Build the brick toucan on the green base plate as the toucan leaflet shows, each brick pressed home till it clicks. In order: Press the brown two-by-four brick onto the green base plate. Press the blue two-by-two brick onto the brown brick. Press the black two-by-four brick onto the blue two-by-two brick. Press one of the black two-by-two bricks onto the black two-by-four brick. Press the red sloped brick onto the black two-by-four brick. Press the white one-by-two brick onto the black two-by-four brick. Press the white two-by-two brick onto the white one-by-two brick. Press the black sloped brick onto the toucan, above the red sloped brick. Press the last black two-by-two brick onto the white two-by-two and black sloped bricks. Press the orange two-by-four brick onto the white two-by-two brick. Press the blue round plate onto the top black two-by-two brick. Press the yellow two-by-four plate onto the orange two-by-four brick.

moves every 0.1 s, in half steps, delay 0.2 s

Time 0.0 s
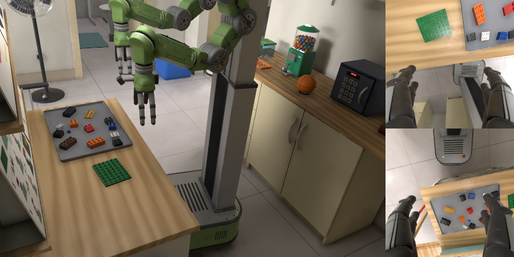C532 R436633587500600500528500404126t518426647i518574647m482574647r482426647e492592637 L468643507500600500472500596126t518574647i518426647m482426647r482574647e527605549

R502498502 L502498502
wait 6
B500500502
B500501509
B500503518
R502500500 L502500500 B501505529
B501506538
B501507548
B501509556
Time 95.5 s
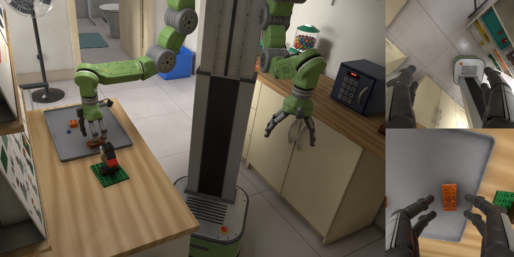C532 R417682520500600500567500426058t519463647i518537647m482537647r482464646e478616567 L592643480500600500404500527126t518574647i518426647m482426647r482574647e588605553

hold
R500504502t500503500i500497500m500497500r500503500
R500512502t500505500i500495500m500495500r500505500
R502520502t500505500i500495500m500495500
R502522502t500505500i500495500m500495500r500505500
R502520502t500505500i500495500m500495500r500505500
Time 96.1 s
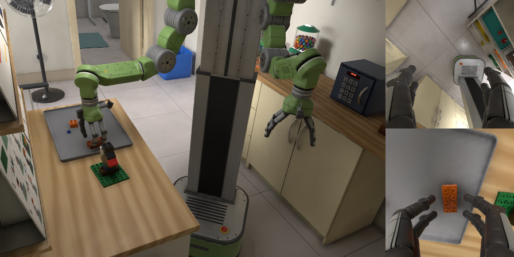C532 R417684520500600500567500426050t519467647i518533647m482533647r482467646e478616567 L592643480500600500404500527126t518574647i518426647m482426647r482574647e588605553

R500514502t500505500i500495500m500495500r500505500
Rt500505500i500495500m500495500r500505500
Rt500505500i500494500m500495500r500505500
Rt500505500i500494500m500495500r500505500
Rt500505500i500494500m500495500r500505500
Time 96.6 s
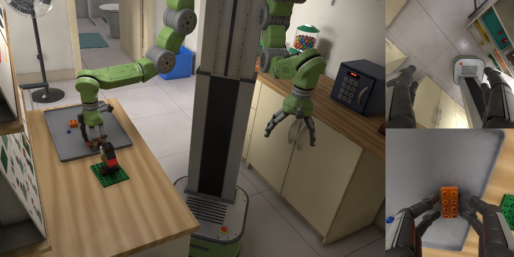C532 R417688520500600500567500426036t519474647i518526647m482526647r482474646e478616567 L592643480500600500404500527126t518574647i518426647m482426647r482574647e588605553

Rt500505500i500494500m500495500r500505500
Rt500501500i500499500m500495500r500505500
Rt500507498i500490497m500490497r500509498
Rt500518493i500474489m500475490r500523490
Rt500528487i500462480m500463480r500536481
Rt500529486i500461478m500461479r500538479
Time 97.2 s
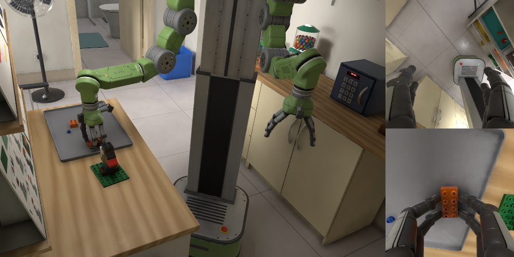C532 R417688520500600500567500426027t519478647i518522647m482522647r482478647e478616567 L592643480500600500404500527126t518574647i518426647m482426647r482574647e588605553

Rt500528486m500462479
R502492500500498500500r500537480
R504482496500494500500
R509458484500476500500t500527487
R518434469500454500500
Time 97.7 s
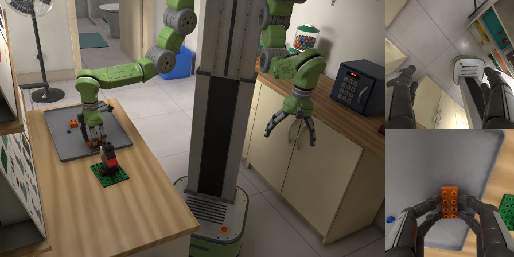C532 R417687520500600500568500426025t519480646i518521646m482521646r482480646e478616567 L592643480500600500404500527126t518574647i518426647m482426647r482574647e588605553

R529422448500426500500
R539422432500406500500
R544428422500394500500
R544432420500390500500
R542438424500394500500
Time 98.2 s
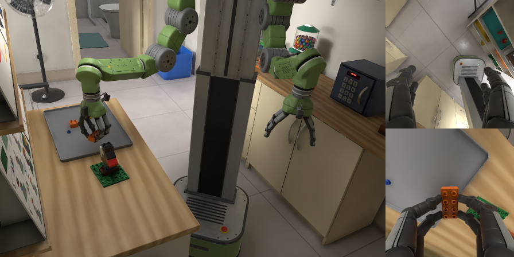C532 R423670508499600500597501475025t519480646i518521646m482521646r482480646e477612562 L592643480500600500404500527126t518574647i518426647m482426647r482574647e588605553

R537444434500404500500
R528460453500430498500
R519478471500456498500
R509500488500480500500
R502512496
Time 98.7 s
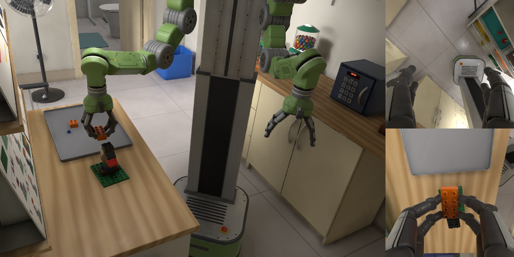C532 R432657491499600500586501551025t519480646i518521646m482521646r482480646e476606554 L592643480500600500404500527126t518574647i518426647m482426647r482574647e588605553

R500518502
R500516502
R500510502
R500504502
hold
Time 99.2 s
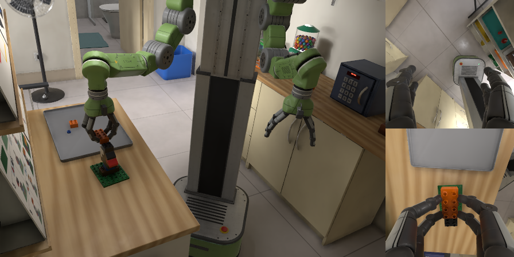C532 R433660490499600500583501556025t519480646i518521646m482521646r482480646e476607553 L592643480500600500404500527126t518574647i518426647m482426647r482574647e588605553

hold
hold
R504500500500498500500
R504502498500496498500
R504502498
R504502500502498500500
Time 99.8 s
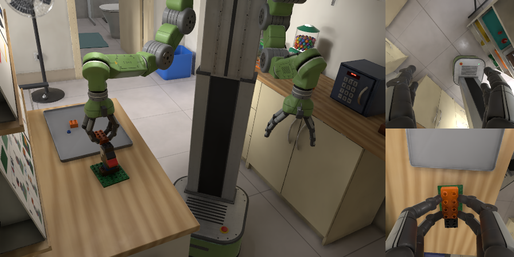C532 R433661490499600500583501556025t519480646i518521646m482521646r482480646e476607553 L592643480500600500404500527126t518574647i518426647m482426647r482574647e588605553

R504504502
R502506502
R500506502
R500506502
hold
